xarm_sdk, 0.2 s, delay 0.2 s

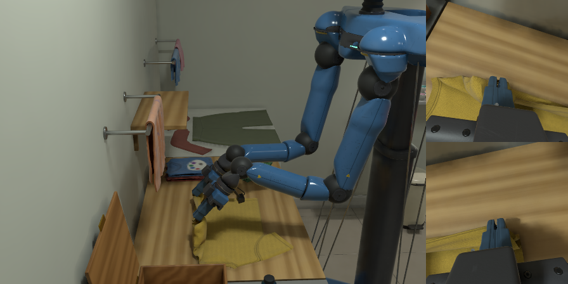R 612 -111 56, 69 -3 -72, -4 -100 0, 3. L 616 149 109, 66 4 -75, 7 -100 1, 3. Base. Camera 663 1422 901, -7 -92 -38, -100 8 -1
right.set_servo_cartesian([611.8, -110.7, 56.4, 179.9, -43.9, -2.5])
right.set_gripper_position(26)
left.set_servo_cartesian([616.5, 149.3, 109.2, 179.5, -41.5, 4.6])
left.set_gripper_position(30)
base.move(0.0, 0.0, 0.0)

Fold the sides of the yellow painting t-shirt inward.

right.set_servo_cartesian([602.8, -110.4, 47.2, 179.8, -44.9, -2.4])
right.set_gripper_position(11)
left.set_servo_cartesian([590.2, 151.7, 79.7, 180.0, -43.2, 12.9])
left.set_gripper_position(8)
base.move(0.1, 0.0, 0.0)
